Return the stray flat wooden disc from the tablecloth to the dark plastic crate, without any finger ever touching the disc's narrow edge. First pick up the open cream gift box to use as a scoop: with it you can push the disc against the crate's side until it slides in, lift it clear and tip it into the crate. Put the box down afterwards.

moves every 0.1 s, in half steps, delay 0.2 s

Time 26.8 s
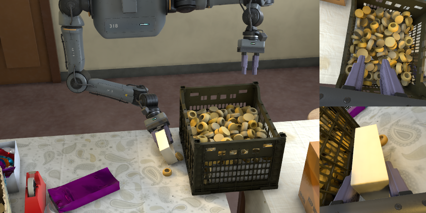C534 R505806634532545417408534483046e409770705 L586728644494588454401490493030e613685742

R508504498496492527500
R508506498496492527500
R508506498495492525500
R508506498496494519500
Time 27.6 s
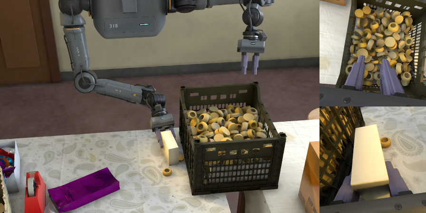C534 R508808634524547415404502474046e417767701 L586728644494588454401490493030e613685742

hold
R502502497503498499500
R503502495502494501500
R505502493502492501500
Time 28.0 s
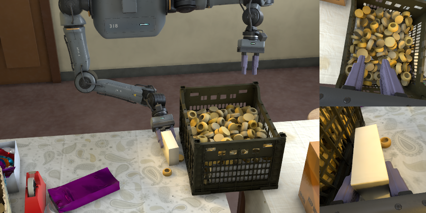C534 R508808634524547415404502474046e417767701 L586728644494588454401490493030e613685742

R506502492502490501500
R507502490500488500500
R506502492501486498500
R505500493502484497500
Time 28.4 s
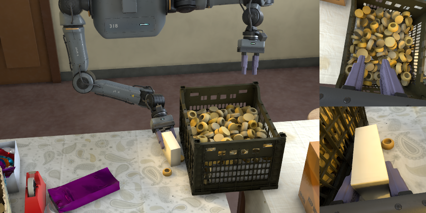C534 R509808632529547417406500467046e414767699 L586728644494588454401490493030e613685742

R503500495503486495500
R504500498503490495500
hold
hold
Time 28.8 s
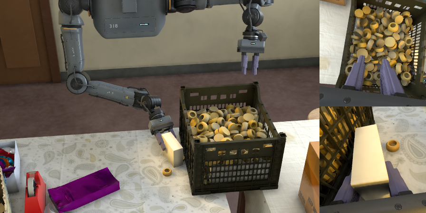C534 R510808631538547420409503458046e408767697 L586728644494588454401490493030e613685742

hold
R503500499503500495500
R503498499505504489500
R503498502510508482500
